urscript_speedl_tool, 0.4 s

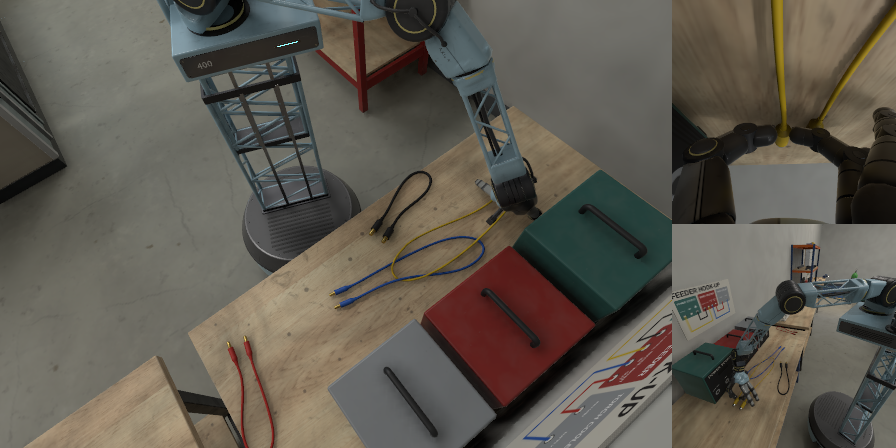R 427 1068 614, 34 86 36, -63 -7 77, 14, tips 0 -21 158, 30 117 163, 0 17 160, -30 117 164. Base. Camera 1952, -10 88 47, 99 11 0

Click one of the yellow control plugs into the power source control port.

speedl(in_tool([-0.043, 0.003, -0.072, 0.30, 0.12, 0.54]), a=5)
rq_move(255)
set_thumb([0.000, 0.005, -0.001])
set_index([0.000, -0.007, 0.005])
set_middle([0.000, -0.008, -0.003])
set_ring([0.000, 0.000, 0.000])
set_base([0.000, 0.000, 0.000])
